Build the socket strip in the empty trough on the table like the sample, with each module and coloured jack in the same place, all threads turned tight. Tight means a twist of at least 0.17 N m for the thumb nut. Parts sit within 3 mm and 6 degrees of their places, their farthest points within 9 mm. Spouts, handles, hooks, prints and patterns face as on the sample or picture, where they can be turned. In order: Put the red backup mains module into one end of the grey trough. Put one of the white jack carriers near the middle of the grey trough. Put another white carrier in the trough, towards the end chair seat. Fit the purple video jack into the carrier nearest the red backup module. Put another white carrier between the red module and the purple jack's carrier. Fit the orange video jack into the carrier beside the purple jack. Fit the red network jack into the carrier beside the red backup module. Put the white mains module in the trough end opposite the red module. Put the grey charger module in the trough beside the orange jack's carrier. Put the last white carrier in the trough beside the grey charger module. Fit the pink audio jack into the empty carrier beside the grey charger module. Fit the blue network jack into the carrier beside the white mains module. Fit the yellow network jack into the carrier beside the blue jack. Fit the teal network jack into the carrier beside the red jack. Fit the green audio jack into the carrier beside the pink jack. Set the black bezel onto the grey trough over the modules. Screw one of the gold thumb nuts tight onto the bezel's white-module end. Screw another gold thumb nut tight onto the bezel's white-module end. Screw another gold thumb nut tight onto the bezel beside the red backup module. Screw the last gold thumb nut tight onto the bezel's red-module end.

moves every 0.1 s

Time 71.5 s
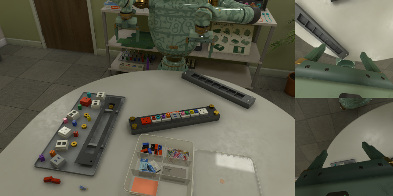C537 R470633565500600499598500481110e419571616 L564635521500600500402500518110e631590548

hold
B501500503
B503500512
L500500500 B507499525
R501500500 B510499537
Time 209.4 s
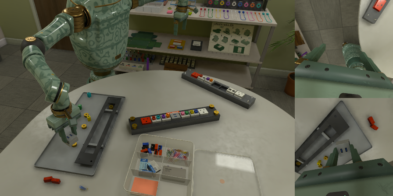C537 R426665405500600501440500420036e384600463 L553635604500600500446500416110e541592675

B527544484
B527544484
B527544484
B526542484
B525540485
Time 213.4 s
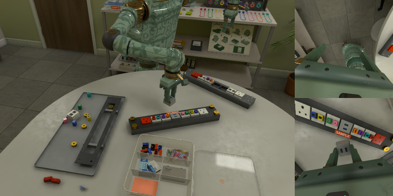C537 R529666469500600500431500427036e459602493 L631635618500600500438500422110e629592690

R548500538e535503493
R548500538500501500500
R549499539
R548500539
R548500538
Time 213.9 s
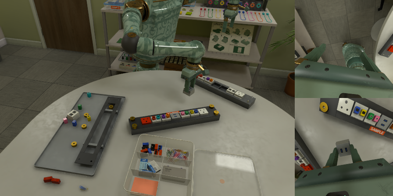C537 R556666490499600500431499428036e481605490 L631635618500600500438500422110e629591690

R548500538
R549500539
R548500538
R548500538500501499500
R548499538
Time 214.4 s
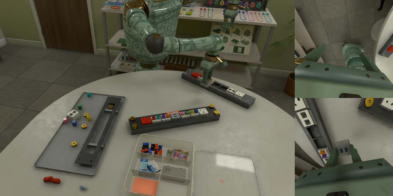C537 R582666511499600500430500429036e508608496 L631635618500600500438500422110e629591690

R547500538
R541505533
R532510526
R518514515
R507514505
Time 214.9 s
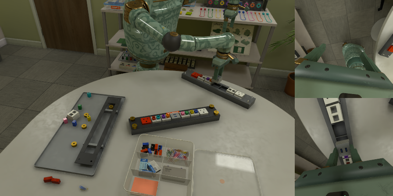C537 R599671525499600500430500429036e528611508 L631635618500600500438500422110e629591690

R501509500
hold
hold
hold
hold
hold
R499499500
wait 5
R501504500
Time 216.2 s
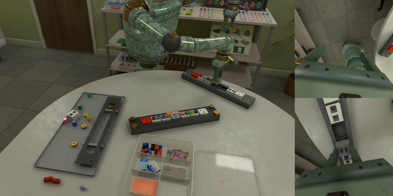C537 R599672524500600500430500429036e528612509 L631635618500600500438500422110e629591690

R502508500
R502509500
R501508500499500499500
R499509501
R499511501
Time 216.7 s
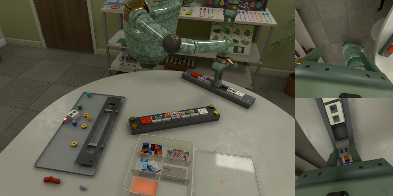C537 R600677524500600500430500429036e529615510 L631635618500600500438500422110e629591690

R500511500
R500513500
R499516499
R499517499
R499515499
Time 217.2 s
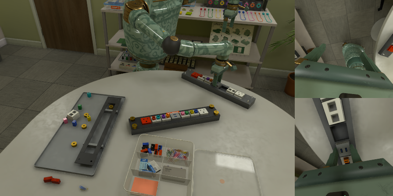C537 R600681524501600500430500429036e529617511 L631635618500600500438500422110e629591690

hold
R499506500
R499501500
hold
R499500500
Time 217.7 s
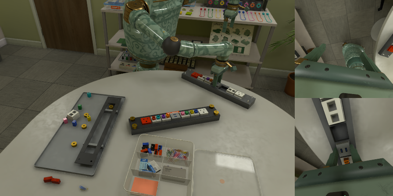C537 R600682524501600500430500429036e528617511 L631635618500600500438500422110e629592690

hold
hold
R500500500500500501510
R500500500500500501508
hold
R499500500
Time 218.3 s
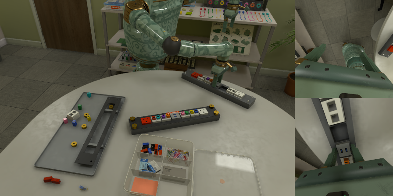C537 R600682524500600500430500429044e529617511 L631635618500600500438500422110e629591690

R499494500
R500485500
R492478494
R476478484500501500500
R461483474500503500503
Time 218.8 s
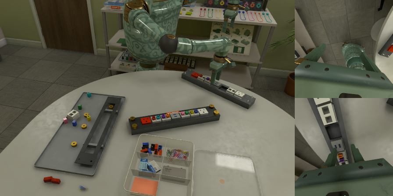C537 R593673520500600499429500430044e524613506 L631635618500600500438500422110e629591690

R452491469500506500500
R448497468501508500500
R446499468501510501500
R446499469500512501500e445501484
R445500470500513501500
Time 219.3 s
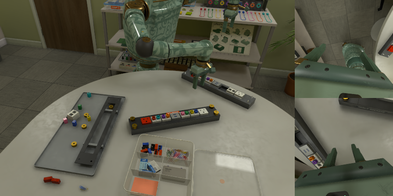C537 R565672503500600499418500443047e497611493 L631635618500600500438500422110e629591690

R444500471500513501500
R443499472500513500500
R444499473501513500500
R443500474501513501500
R443500475500513501500
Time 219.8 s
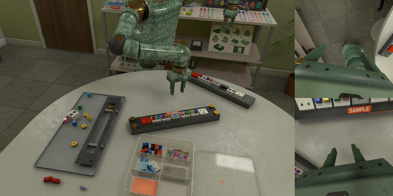C537 R535672487500600500406500465047e466608492 L631635618500600500438500422110e629592690

R443499477500513501500
R442499478500514501500
R442499479500514501500
R441499480500513500500
R441499481500513500500
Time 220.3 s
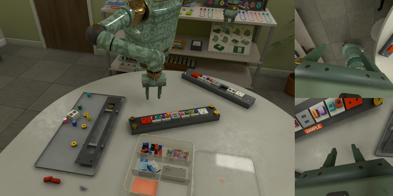C537 R504671476500600500401500489047e441600500 L631635618500600500438500422110e629592690

R441499482500513501500
R441499483500513501500
R440499484500513500500
R439499486500513500500e476486523
R440499487500513501500
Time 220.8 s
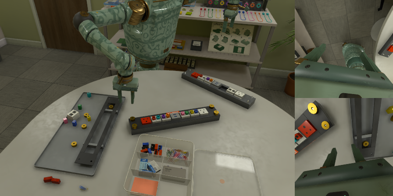C537 R475671468500600500401500511047e425589513 L631635618500600500438500422110e629591690

R440499488500513501500
R440499489499513501500
R439499490499513500500
R439499492500513500500e489496516
R438499493500513501500e492499511
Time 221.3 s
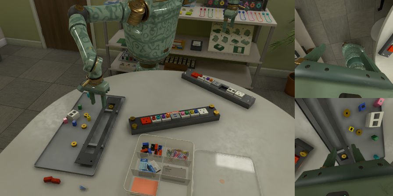C537 R439671461500600500407500538047e417585522 L631635618500600500438500422110e629592690

R439499494500511501500e494500509
R439500495500509501500e496501506
R445506496500507500500e498507502
R455515497500504500500
R471519498500502501500
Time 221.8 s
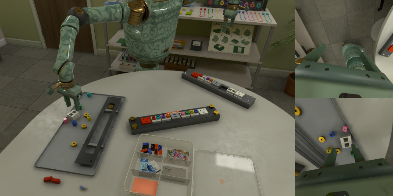C537 R410675459500600501413500549047e416588524 L631635618500600500438500422110e629592690

R487519499
R496513500
R500506501
hold
hold
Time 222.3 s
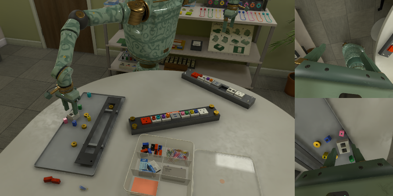C537 R409680459499600500413499550047e417590522 L631635618500600500438500422110e629592690

R500499500
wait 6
R500500501
hold
hold
R500500500
hold
R501500500
R502503501499501499500
R502507502
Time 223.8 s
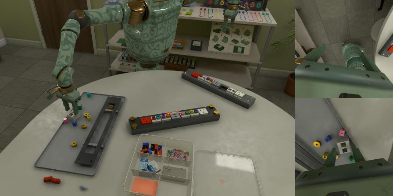C537 R409681459500600500414500551047e417590522 L631635618500600500438500422110e629592690

R501510501
R500512500
R500508500
hold
hold
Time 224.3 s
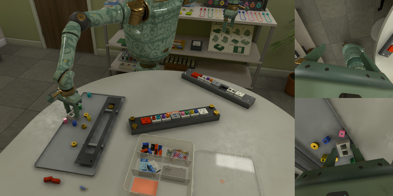C537 R410685459500600500414500551047e418592521 L631635618500600500438500422110e629592690

R499499500500500500479
hold
hold
R500500501
hold
hold
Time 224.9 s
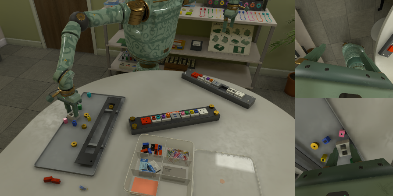C537 R409685459500600500414500551036e418592521 L631635618500600500438500422110e629592690

R500500500
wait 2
R500489500
R502477500
R510464502500499500500
R521457503500498499500e492481515
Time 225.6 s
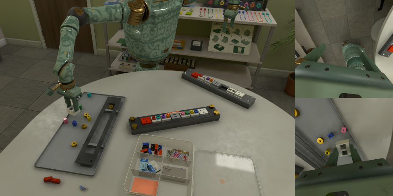C537 R412673460500600499413500550036e416587524 L631635618500600500438500422110e629592690

R540466504500496499500e495485511
R555482506500494500500e500490502
R563493507501491500500e503496496
R565498508501489499500
R565500510500487499500
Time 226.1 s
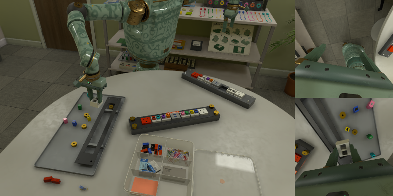C537 R443666463500600500407500536036e416582525 L631635618500600500438500422110e629591690

R565500511500486499500
R563500511500487499500
R563500512501487500500
R563500513501486500500
R563500513500486499500
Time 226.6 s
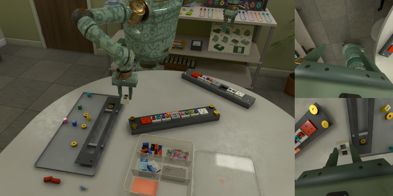C537 R477666470500600500401500511036e423586515 L631635618500600500438500422110e629592690

R563500514500486499500
R563499515500486500500
R563500516500486500500
R562500517500487499500
R562499517500487499500e543524477
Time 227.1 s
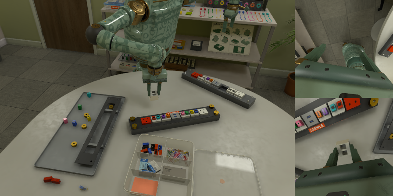C537 R511666478500600500401500485036e440599501 L631635618500600500438500422110e629592690

R562499518500486499500e547521479
R562499519500486500500e551520482
R561500520500486500500e556516485
R562499520500486499500
R561499521500486499500
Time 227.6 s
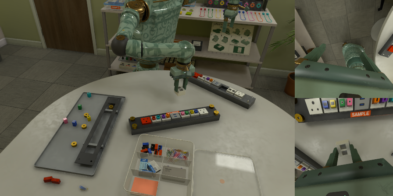C537 R545666489500600500408500460036e469609492 L631635618500600500438500422110e629592690

R560500523500487499500
R560500523499487499500
R559500524500486499500
R559499525500486499500
R559499525500487499500
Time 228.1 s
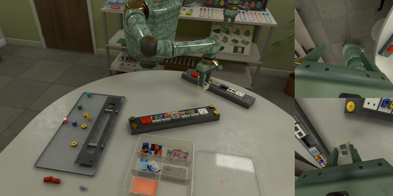C537 R577666502500600500422500438036e502611494 L631635618500600500438500422110e629592690

R559499526499489499500
R558500527500492499500
R556502526500494499500
R546511522500496499500
R534519516499498499500
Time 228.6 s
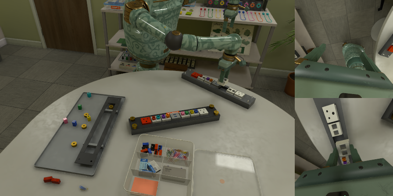C537 R605669515499600500430500428036e531610511 L631635618500600500438500422110e629592690

R517522508
R505519502500500499500
R499512499
hold
hold
hold
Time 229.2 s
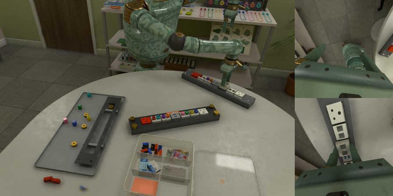C537 R608675517500600500430500428036e536614516 L631635618500600500438500422110e629592690

hold
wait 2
R499502500
R499505499
R499508499
R499510500
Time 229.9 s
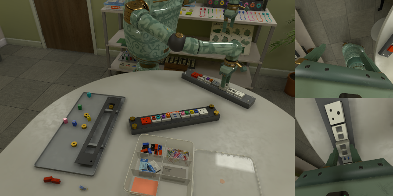C537 R608678516500600500430500428036e536615517 L631635618500600500438500422110e629592690

R500511500
R499513500500501501500
R499515500
R499516500500500500500
R499513500
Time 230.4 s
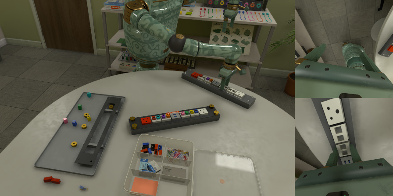C537 R608681516500600500430500429036e536617518 L631635618500600500438500422110e629592690

hold
R499507500
R499502500
R499501500
hold
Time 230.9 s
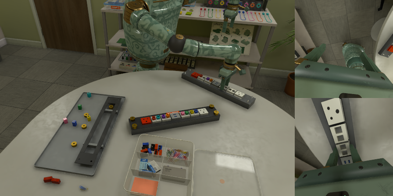C537 R608681516500600500430500429036e536617518 L631635618500600500438500422110e629592690

hold
hold
R499501500500500500510
R499501500500500500508
hold
hold
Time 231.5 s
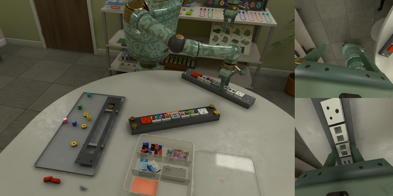C537 R608682516500600500430500429044e536617518 L631635618500600500438500422110e629592690

R500497500
R500489500
R497480499
R480478491
R460480483e461496464
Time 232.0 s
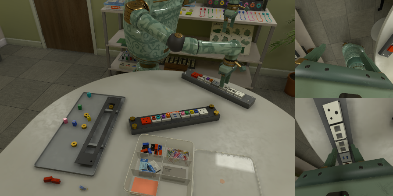C537 R605675515500600500430500429044e532614513 L631635618500600500438500422110e629592690

R446489477e448501461
R440496475501501501480e443502465
R439499475501502501500
R439499475
R438500476500502501500
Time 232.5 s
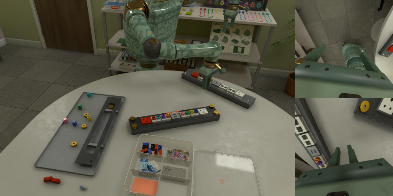C537 R575672501500600500429500430024e502614495 L631635618500600500438500422110e629592690

R437500476500502501500
R438500477501502501500
R438500477501502501500
R438500478
R437499478500502500500
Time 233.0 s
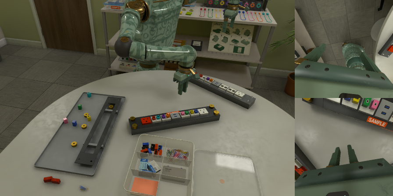C537 R542672489500600500426500432024e469610492 L631635618500600500438500422110e629592690

R438499479500502500500
R438500479500502501500
R439500480500502501500
R438499480
R438499481501502500500
